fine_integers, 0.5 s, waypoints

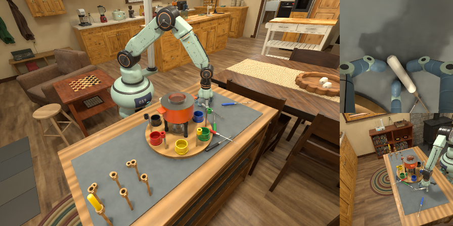R 444 236 9, 1 -1 -100, 93 37 1, 38, tips 0 -27 132, 24 14 132, -24 13 132. Base. Camera 973 -476 639, -62 49 -61, 65 75 -6
44358,23561,930,17580,25872,28,3845,0,-2723,13239,2365,1373,13236,-2374,1308,13222,0,0,0

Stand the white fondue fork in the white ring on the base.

44347,23566,950,17579,25872,28,2603,0,-2068,13238,1734,954,13244,-1742,986,13227,0,-9,1
